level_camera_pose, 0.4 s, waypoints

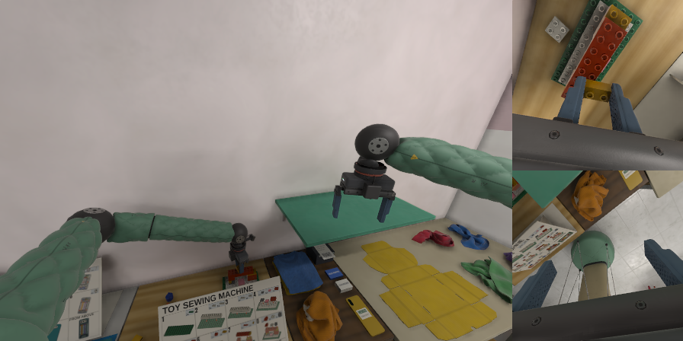R 289 293 409, 0 100 0, 99 0 -17, 110. L -82 742 613, 0 100 -1, 50 -1 -87, 30. Base. Camera 873, 0 36 93, 100 0 0
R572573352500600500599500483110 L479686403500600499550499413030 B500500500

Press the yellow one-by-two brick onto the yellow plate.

R573573352500600500599500483110 L498687410499600500523500403018
